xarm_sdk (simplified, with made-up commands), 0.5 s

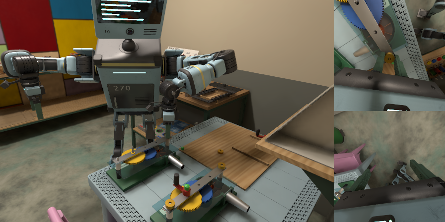R 393 -389 932, 1 0 -100, -81 -58 -1, 110. L 449 183 838, 0 -1 -100, -100 7 0, 26. Base. Camera 1263 96 1308, -91 9 -40, 9 100 2
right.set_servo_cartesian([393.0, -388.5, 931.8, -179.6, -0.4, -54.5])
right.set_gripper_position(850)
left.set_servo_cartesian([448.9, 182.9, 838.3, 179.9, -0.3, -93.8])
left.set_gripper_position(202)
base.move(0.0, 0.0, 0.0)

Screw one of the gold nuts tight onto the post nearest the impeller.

right.set_servo_cartesian([393.4, -388.5, 931.5, -179.6, -0.4, -54.5])
left.set_servo_cartesian([448.9, 183.0, 835.3, 180.4, -0.3, -130.8])
left.set_gripper_position(126)
base.move(-0.1, 0.0, 0.0)
